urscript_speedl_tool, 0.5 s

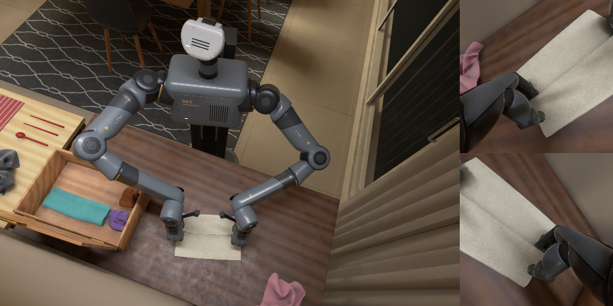R -115 1240 272, 2 87 49, -5 49 -87, 22, tips 17 28 124, 25 66 124, 6 66 124, -14 66 121. L 121 1242 259, 3 87 49, 7 -50 87, 21, tips 17 -28 124, 25 -65 125, 6 -66 125, -14 -66 121. Base. Camera 2074, 7 89 45, 100 -8 0

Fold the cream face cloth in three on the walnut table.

speedl(in_tool([0.001, 0.024, -0.064, -0.26, 0.00, 0.00]), a=5) # right
rq_move(176) # right
set_thumb([0.000, -0.007, 0.000]) # right
set_index([0.002, 0.008, 0.000]) # right
set_middle([0.000, 0.005, 0.000]) # right
set_ring([0.000, 0.008, 0.000]) # right
speedl(in_tool([-0.002, -0.024, -0.064, 0.26, -0.01, 0.00]), a=5) # left
rq_move(176) # left
set_thumb([0.000, 0.009, 0.000]) # left
set_index([0.002, -0.008, 0.000]) # left
set_middle([0.000, -0.009, 0.000]) # left
set_ring([-0.002, -0.007, 0.000]) # left
set_base([0.000, 0.000, 0.000])
